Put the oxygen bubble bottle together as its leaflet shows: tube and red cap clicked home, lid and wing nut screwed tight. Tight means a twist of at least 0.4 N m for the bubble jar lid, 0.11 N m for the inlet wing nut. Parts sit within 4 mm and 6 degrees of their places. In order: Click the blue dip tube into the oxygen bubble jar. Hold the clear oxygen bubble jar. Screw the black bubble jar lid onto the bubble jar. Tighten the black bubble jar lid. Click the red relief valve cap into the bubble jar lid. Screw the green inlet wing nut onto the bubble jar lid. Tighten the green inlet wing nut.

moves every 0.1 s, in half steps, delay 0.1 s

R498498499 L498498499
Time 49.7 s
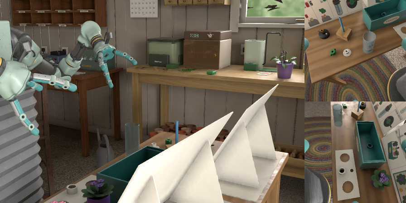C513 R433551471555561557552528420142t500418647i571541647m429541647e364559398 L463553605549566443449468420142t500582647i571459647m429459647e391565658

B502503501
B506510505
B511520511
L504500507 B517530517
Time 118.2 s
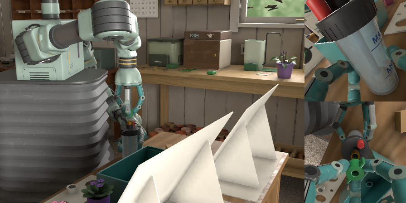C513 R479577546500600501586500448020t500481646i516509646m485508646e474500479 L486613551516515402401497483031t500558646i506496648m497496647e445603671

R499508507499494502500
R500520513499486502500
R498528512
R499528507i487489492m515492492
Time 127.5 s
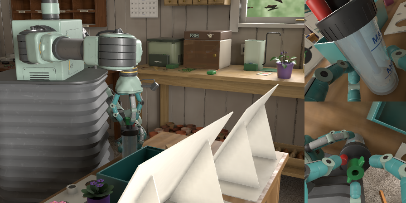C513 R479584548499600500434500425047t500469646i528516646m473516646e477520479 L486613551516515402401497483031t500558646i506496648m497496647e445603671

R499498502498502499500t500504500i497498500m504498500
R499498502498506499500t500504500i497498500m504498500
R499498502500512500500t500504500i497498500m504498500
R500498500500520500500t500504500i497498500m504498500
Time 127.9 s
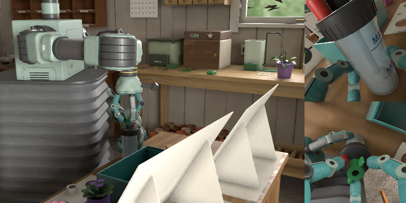C513 R479584548500600499432499427037t500474646i524514646m477513646e477520479 L486613551516515402401497483031t500558646i506496648m497496647e445603671

R500498500500532500500t500504500i496498500m504497500
R500498500500566500500t500504500m504497500
R499498502500602500500t500504500i496498500m504497500
R499498502500628500500t500504500i497498500m505496499
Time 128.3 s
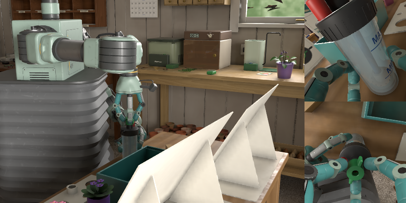C513 R480584548499600500415499447029t500479646i520512646m481512647e477521479 L486613551516515402401497483031t500558646i506496648m497496647e445603671

R499498502498630499500t500504500i497498500m505496499
R499498502498602499500t500499500i496498500m505496499
R499498502498568499500t500499500m505496499
R500500500500546500500i501500500m505495499
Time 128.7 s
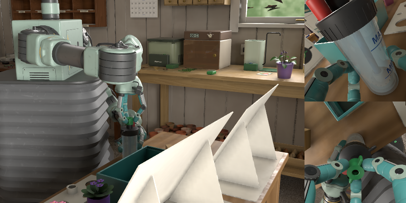C513 R479584548499600500401500515024t500480647i517510647m483511647e477528479 L486613551516515402401497483031t500558646i506496648m497496647e445603671

R500498500500540500500i501501500m505495499
R498500499500542500500m506495499
R498498499498544499500m506494499
R498500499498544499500m506493499
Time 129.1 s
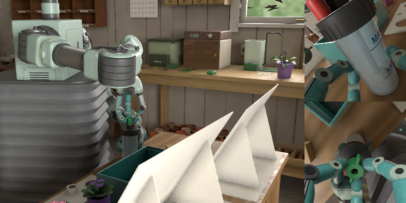C513 R479584548499600500408499540024t500479647i518510647m486512648e477531479 L486613551516515402401497483031t500558646i506496648m497496647e445603671

R500500500500544500500m506492499
R498500499500544500500m506492498
R498500499500544500500m507491498
R498500499498544499500t500503499i498499499m503492497
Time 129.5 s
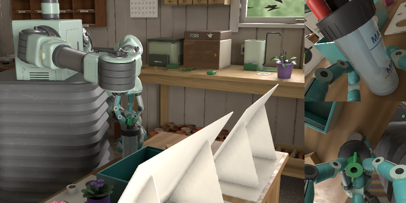C513 R480584548500600500422500562023t500477647i518511647m491512649e476533479 L486613550516515402401497483031t500558646i506496648m497495647e445603671

R498500499500540500500t500508497i492495497m508488494
R498500499500528500500t500513494i486492493m513485489
R498500499499516502500t500516493i484491492m516483488
Rt500516493m514484489
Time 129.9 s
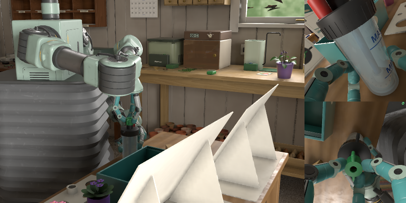C513 R480584548500600500437500578019t500478647i516509646m495511647e476535479 L486613550516515402401497483031t500558646i507496648m497495647e445603671

Ri486491492
R497498497500500500500m511484490
hold
hold
